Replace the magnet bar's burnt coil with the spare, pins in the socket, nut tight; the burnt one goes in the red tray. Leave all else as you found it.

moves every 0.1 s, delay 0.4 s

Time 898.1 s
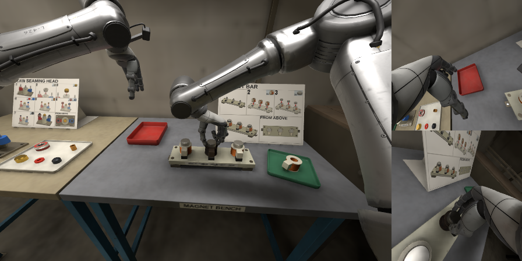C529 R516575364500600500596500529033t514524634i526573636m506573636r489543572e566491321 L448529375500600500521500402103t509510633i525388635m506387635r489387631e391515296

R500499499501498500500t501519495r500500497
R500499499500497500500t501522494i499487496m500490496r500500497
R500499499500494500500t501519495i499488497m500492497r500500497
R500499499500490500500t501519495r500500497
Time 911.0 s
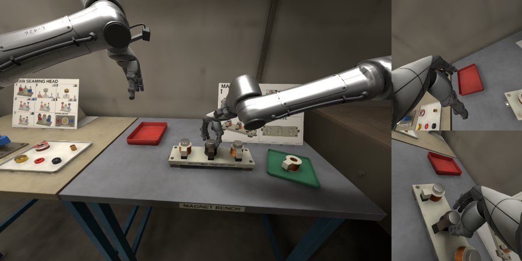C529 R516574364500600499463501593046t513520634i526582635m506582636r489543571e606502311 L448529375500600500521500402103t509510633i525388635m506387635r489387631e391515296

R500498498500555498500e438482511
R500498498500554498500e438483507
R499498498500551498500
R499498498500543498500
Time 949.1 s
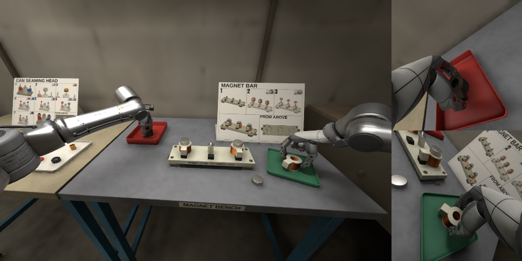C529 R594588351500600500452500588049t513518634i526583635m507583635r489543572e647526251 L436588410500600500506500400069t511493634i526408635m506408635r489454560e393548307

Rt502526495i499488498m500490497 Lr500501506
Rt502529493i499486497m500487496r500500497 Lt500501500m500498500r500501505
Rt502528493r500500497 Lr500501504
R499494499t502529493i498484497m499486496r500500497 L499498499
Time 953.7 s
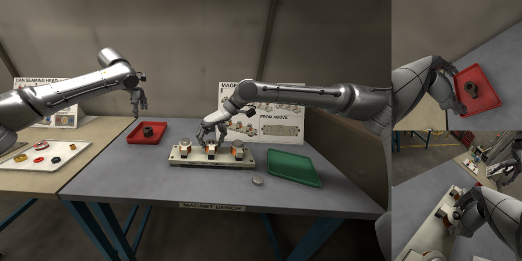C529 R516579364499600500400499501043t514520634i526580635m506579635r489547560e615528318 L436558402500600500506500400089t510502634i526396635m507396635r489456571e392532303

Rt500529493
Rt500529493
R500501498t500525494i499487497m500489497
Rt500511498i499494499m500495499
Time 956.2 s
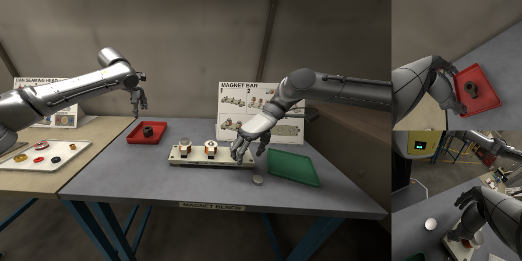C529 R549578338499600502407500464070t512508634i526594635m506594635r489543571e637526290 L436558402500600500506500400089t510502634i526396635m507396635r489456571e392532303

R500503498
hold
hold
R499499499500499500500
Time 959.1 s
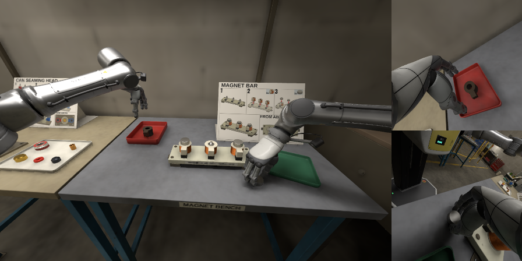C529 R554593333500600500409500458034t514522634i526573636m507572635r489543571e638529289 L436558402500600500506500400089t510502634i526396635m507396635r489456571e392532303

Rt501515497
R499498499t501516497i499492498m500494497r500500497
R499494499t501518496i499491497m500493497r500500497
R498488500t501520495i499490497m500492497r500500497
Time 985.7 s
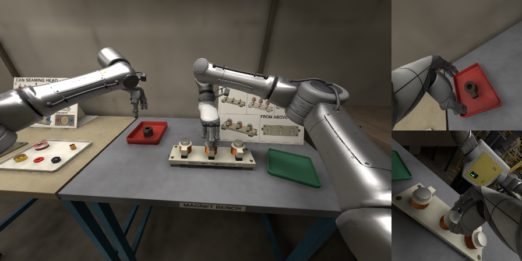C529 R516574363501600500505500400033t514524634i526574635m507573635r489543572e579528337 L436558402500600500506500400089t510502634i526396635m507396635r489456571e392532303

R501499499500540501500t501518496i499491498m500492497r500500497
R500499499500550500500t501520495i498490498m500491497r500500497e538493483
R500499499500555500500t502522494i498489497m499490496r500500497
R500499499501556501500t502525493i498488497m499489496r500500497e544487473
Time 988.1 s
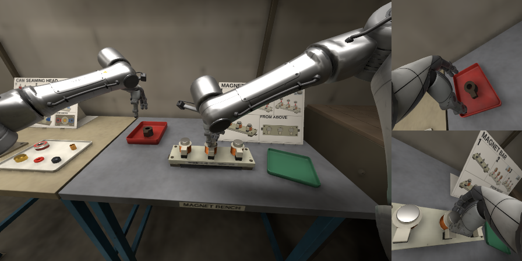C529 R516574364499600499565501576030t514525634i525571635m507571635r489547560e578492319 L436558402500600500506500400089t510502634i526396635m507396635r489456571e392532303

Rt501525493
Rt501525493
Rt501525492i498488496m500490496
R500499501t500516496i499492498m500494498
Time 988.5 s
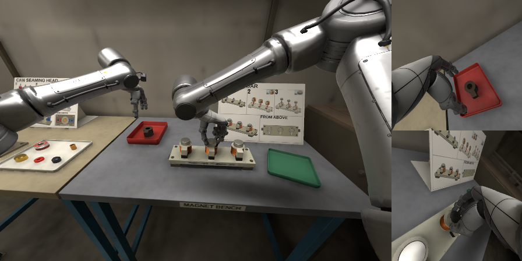C529 R517574364499600500595501531029t515526634i526572635m506571635r489547560e567491321 L436558402500600500506500400089t510502634i526396635m507396635r489456571e392532303

R500499501500497500500t500504500i500498500m500498500
R500499501500491500500t500499500i500501500m500501500e503499499
R500499501500482500500
R500499500500472500500i500501500m500501500
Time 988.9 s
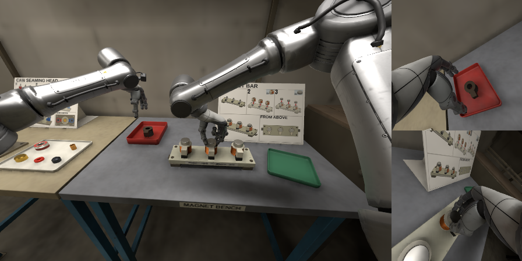C529 R516574364500600500596500530030t515526634i526572635m506572635r489547560e566491321 L436558402500600500506500400089t510502634i526396635m507396635r489456571e392532303

R500499499500459500500t500500499i500502500m500501500
R501498499500450501500t500498499i500504500m500503499
R501498499500446501500t499494500i500508500m500509499r500498504e554513491
R501498499500445501500t499494500m501507500r500499506
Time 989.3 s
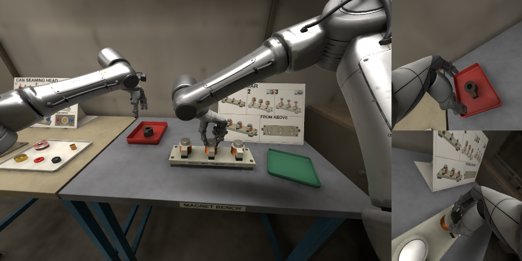C529 R516574364501600500586500551034t514523634i526573635m506574635r489547560e571491319 L436558402500600500506500400089t510502634i526396635m507396635r489456571e392532303

R500498498500445501500t500497500r500499506
R500498499500445502500t500501500r500499506e553524485
R500499499500445502500
R500498498500446502500r500499503
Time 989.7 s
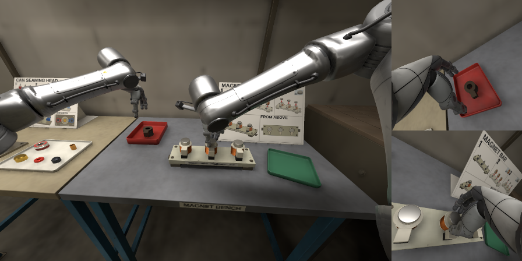C529 R516574364501600499529500596046t513518634i526581635m506581635r489545564e590495316 L436558402500600500506500400089t510502634i526396635m507396635r489456571e392532303

R500498499500449502500r500499502e525514489
R500498499500451502500
R500499500500454501500
R499499500500456501500e503523514
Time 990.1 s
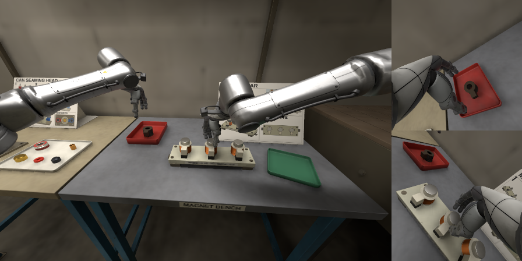C529 R515574364502600499454501589046t513519634i526582635m507582635r489544570e609504310 L436558402500600500506500400089t510502634i526396635m507396635r489456571e392532303

R499499499500454501500e500534523
R500499498499449501500
R499498497498446501500
R498498497498445500500
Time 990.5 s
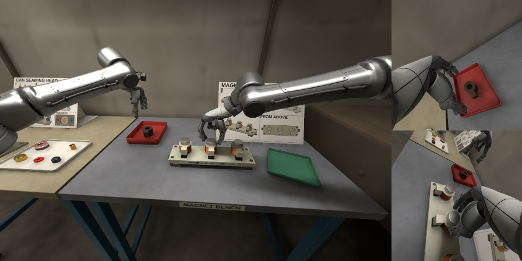C529 R516573364502600500413501549046t513519634i526582635m507582635r489543571e613506308 L436558402500600500506500400089t510502634i526396635m507396635r489456571e392532303

R498499497499445500500e462521535
R498499497499444500500
R499498497498444500500e450515532
R499499498498445499500
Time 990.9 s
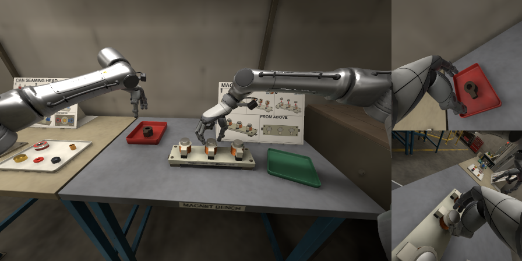C529 R516573364501600501405501470046t513519634i526582635m507582635r489543571e608521321 L436558402500600500506500400089t510502634i526396635m507396635r489456571e392532303

R499499498499447499500e450504521
R499500498500450499500
R499498497500461498500
R499499498499480498500
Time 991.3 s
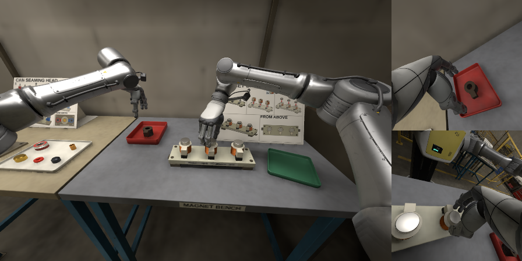C529 R516573363499600501445500416046t513519634i526582635m507582635r489543571e596526330 L436558402500600500506500400089t510502634i526396635m507396635r489456571e392532303

hold
R501499499500499499500
hold
R500499498t500503500i499497500m500497500
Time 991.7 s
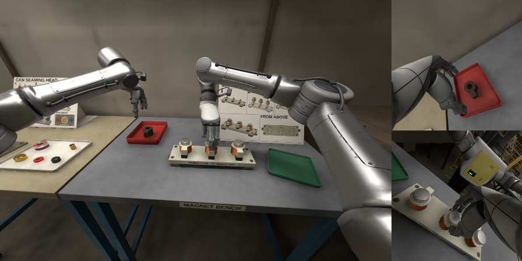C529 R516573363500600500504500400046t513519634i526582635m507582635r489543571e579528337 L436558402500600500506500400089t510502634i526396635m507396635r489456571e392531303

R500500498t501504500i499495500m500495500
Ri500495500m500495500
R500501499t501504500i500495500m500495500
Ri500495500m500495500e497499500
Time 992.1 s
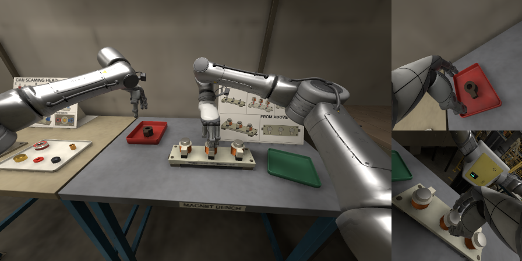C529 R516573363500600500505500400045t514520634i526581635m507581635r489543571e579528337 L436558402500600500506500400089t510502634i526396635m507396635r489456571e392531303

Rt500503500i500495500m500495500
R500499498t500498500i500498500m500495500
Rt500507499i500496499m500497499r500500499
R500500499500502500500t501518496i499492498m499494497r500500497
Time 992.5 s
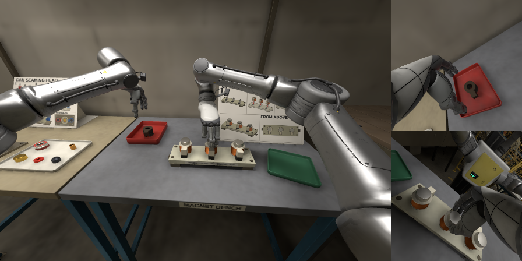C529 R516574363500600500505500400034t514524634i525575635m507575635r489543571e578528337 L436558402500600500506500400089t510502634i526396635m507396635r489456571e392532302

R500500499500505500500t502523494i499491497m499492496
R500499499500512500500t502521495r500500497
R501499499500522500500t502522494i498489497m500491497r500500497
R501499498500533500500t502524494i498487497m500490497r500500497e523498492
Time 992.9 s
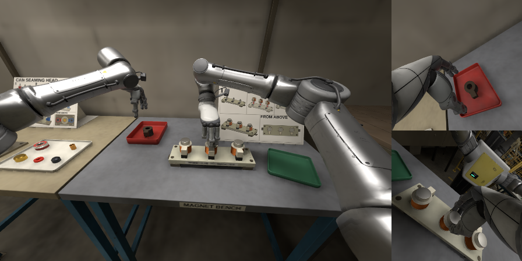C529 R516574363500600500504500400031t514525634i526573635m507572635r489543570e579527337 L436558402500600500506500400089t510502634i526396635m507396635r489456571e392532303

R500499498501545501500t502525493r500500497
R500499499501553501500t502525493r500501497e541491481
R500499499500556501500t502526493r500501497
R500499499500556501500t502526492r500501497e542486472
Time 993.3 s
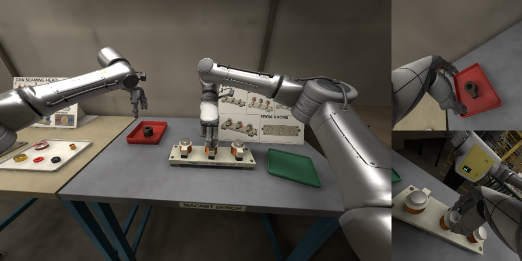C529 R516574363501600500476500403030t515526634i526572635m506572635r489543566e585526335 L436558402500600500506500400089t510502634i526396635m507396635r489456571e392531302

R500499499500556501500t502526492r500501498
R500500499501556501500t502526492e533480468
R500500499501555501500t502525492r500502499
R500499499501552501500t502525492e515471471
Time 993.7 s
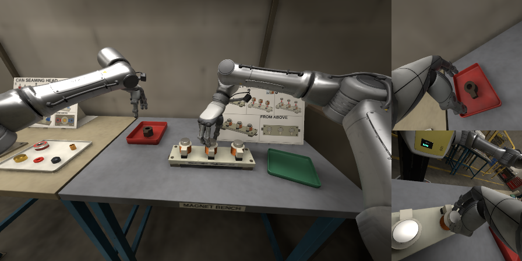C529 R515574363501600500415501447029t514526634i526572635m506571635r489544562e601522325 L436558402500600500506500400089t510502634i526396635m507396635r489456571e392532303

R500500499501549501500t502525493
R499499499501546500500t502525493
R499499499501545500500t502525493
R499500499502545500500t502525492
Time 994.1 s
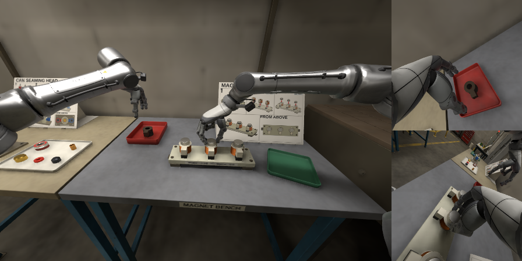C529 R516574364501600499402501521029t515526634i526572635m506571635r489546561e612512313 L436558402500600500506500400089t510502634i526396635m507396635r489456571e392532303

R499500499502548500500t502526492e483490507
R499500499501552500500t502526492
R499499499501555499500t502525493
R499500500501556499500t502526493e449478519
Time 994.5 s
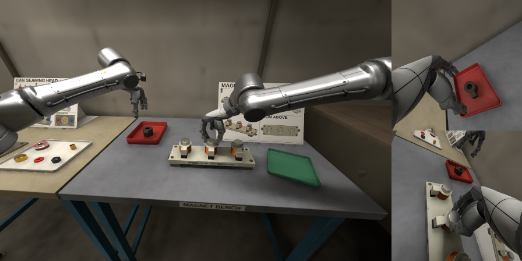C529 R516574364500600499435501576029t515526634i526572635m506571635r489547560e612505308 L436558402500600500506500400089t510502634i526396635m507396635r489456571e392532303

R499500500501556499500t502526493
R499499500501556498500t502526493
R499499500500556498500t502527492e437483514
R499500500500556498500t502527492m500492497e435482508
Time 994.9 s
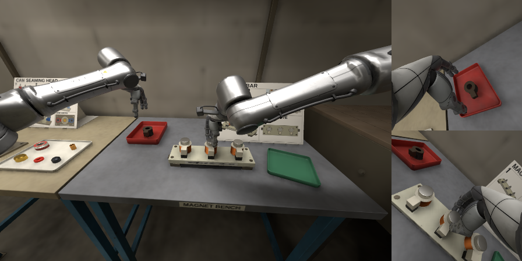C529 R516574364499600499505501600029t514525634i526572635m506570635r489547560e599498314 L436558402500600500506500400089t510502634i526396635m507396635r489456571e392532303

R499499499500551498500t502527492
R499499499500541498500t502527492
R500499499500528499500t502527492e471500504
R500499500500514499500t502526492
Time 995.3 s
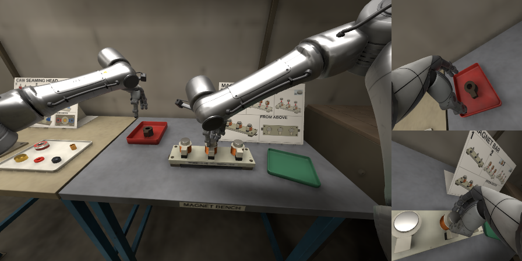C529 R516574364499600500568501574029t514525634i526571635m506570635r489547560e582493318 L436558402500600500506500400089t510502634i526396635m507396635r489456571e392532303

Rt501526492
Rt501526492
Rt501526492
R500499500501499500500t501515497i499493498m500495498
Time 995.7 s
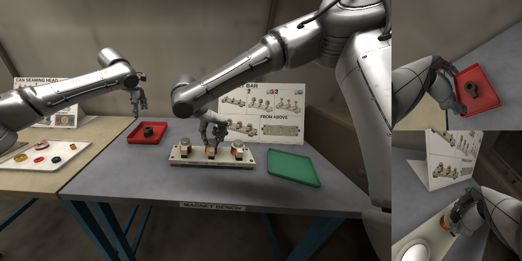C529 R516574364500600500595500530029t514525634i526571635m506571635r489547560e565489319 L436558402500600500506500400089t510502634i526396635m507396635r489456571e393532303

R500499500501496500500t500501500i500499500m500499500
R500499500500490500500t500499500i500501500m500501500
R500499501500480500500
R500499501500469500500t500500499i500501500m500501500
R500499500500457500500t500500499
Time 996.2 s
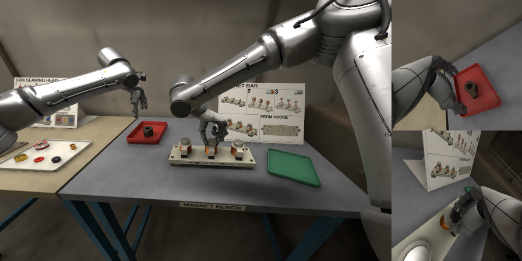C529 R516574364500600500595500530030t514525634i526572635m506572635r489547560e565488319 L436558402500600500506500400089t510502634i526396635m507396635r489456571e392532303

R500498499500449500500t499497500i500504500m500504500e548509494
R501498498500445501500t499494500i500508500m500509500r500498505
R501498498500445501500e558519490
R500498499500445501500t500498500m501504500r500499506
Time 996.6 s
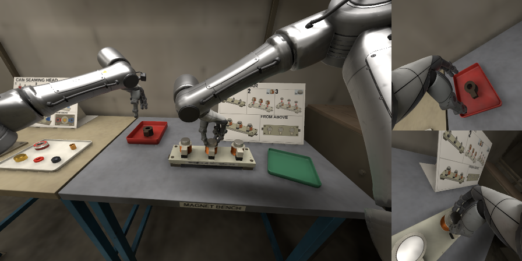C529 R516574364501600500580500560034t514523634i526573635m506574635r489547560e575490317 L436558402500600500506500400089t510502634i526396635m507396635r489456571e393532303

R499498499500445501500t500502501r500499506e552524487
R500498499500445502500r500499505
R500498499500446502500t500502500e535518486
R500498499500450502500
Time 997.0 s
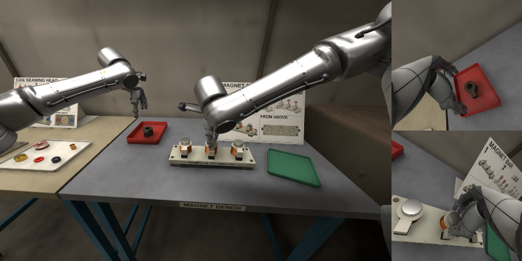C529 R516574364501600500516500599048t513517634i526581636m506582635r489545565e596496313 L436558402500600500506500400089t510502634i526396635m507396635r489456571e392532303

R500498499500453502500r500500501
R500498499500455501500e506515506
R499498499500456501500e505529517
R499499499499454500500e500540526
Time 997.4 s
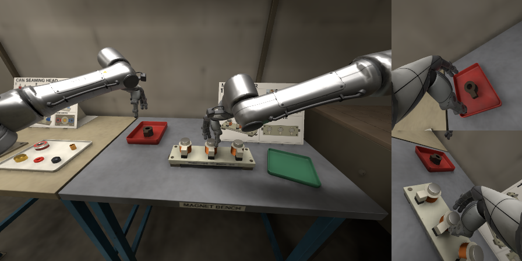C529 R516574364501600500443501582045t513520634i526581636m507582635r489544571e611503308 L436558402500600500506500400089t510502634i526396635m507396635r489456571e392532303

R499499498499450501500
R498499497498446501500
R498498497498444501500
R498498497499444500500e460521536
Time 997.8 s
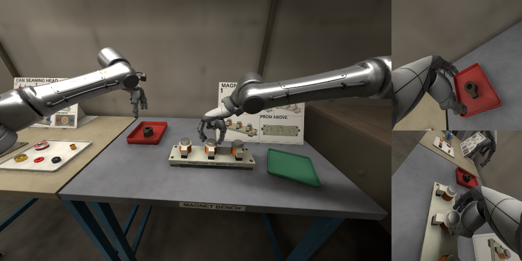C529 R516574364501600501405501533045t514520634i526582636m507582635r489544571e614513312 L436558402500600500506500400089t510502634i526396635m507396635r489456571e392532303

R498498498499444500500
R499499497499445499500e451514531
R499500497499445499500e448508527
R499499498499447499500e450503521
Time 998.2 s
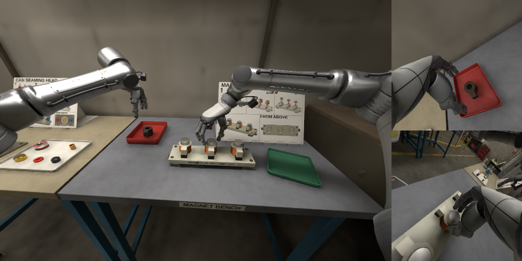C529 R516573364500600501409500459045t514520634i526582636m507582635r489544571e604523325 L436558402500600500506500400089t510502634i526396635m507396635r489456571e392531303

R499498498499451498500
R499498498499463498500
R499499498500481499500
hold
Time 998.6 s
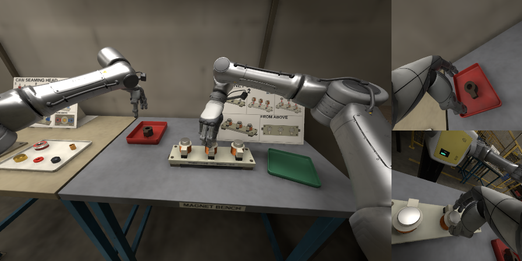C529 R516574363499600501464501407045t514520634i526582636m507582635r489544571e586527334 L436558402500600500506500400089t510502634i526396635m507396635r489456571e392532302

hold
R500499499500500499500
R500499499t500503500i499496500m500496500
R500500499t501504500i499494500m500495500
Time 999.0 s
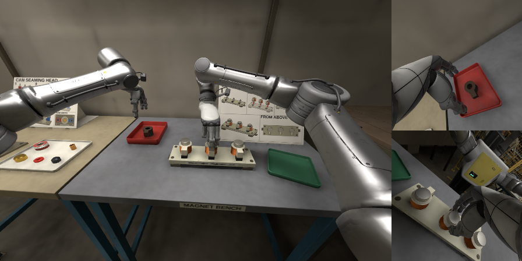C529 R516573363499600500505500400045t514520634i526582636m507582635r489544571e579528337 L436558402500600500506500400089t510502634i526396635m507396635r489456571e392532302

Rt501504500m500495500
R500501498t501504500i500494500m500495500
Ri500495500m500495500
Rt500500501i500494500m500495500
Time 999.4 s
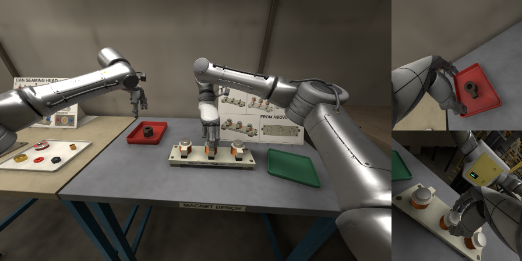C529 R516573363500600500505500400042t514521634i526579636m507580635r489544571e579528337 L436558402500600500506500400089t510502634i526396635m507396635r489456571e392532303

R500500499i500498500m500499500
Rt501513497i499493498m499495498r500500499
R500500500500502500500t503526492i499488496m499489495r500500497
R500500500500506500500t504535488i498483494m499485494
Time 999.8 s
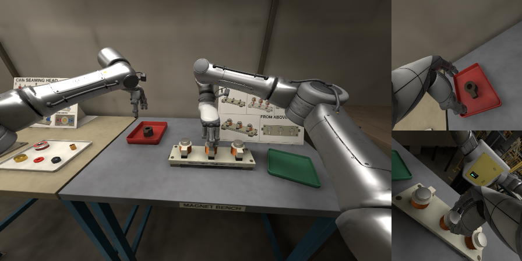C529 R516574363500600500505500400033t514523635i526573636m507573636r489544571e579529337 L436558402500600500506500400089t510502634i526396635m507396635r489456571e392532303

R501499499500513500500t503532489i498482494r500500497e505497498
R501499498500523500500t503529491r500500497
R501499498500535500500t503533488i497480494m500485494r500500497
R501499499501546500500t503533488r500500497e534494486
R501499499501553501500t503534488i496481494m500486495r500501497
